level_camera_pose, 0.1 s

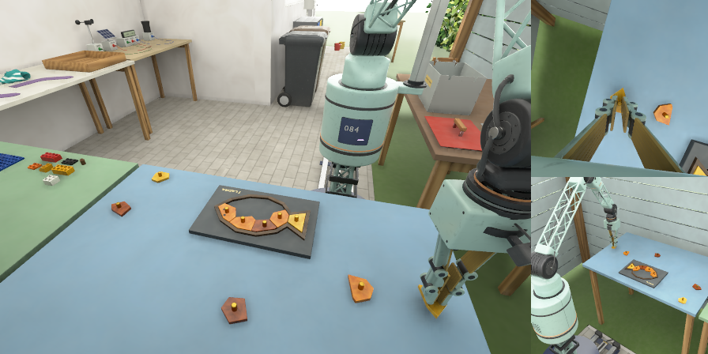R 334 488 297, -1 100 0, -100 0 10, 11. Base. Camera 546, 0 58 82, 100 1 0
R583622324499600500400500510011 B500500500

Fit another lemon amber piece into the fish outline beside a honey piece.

R574616332500600500402500521007
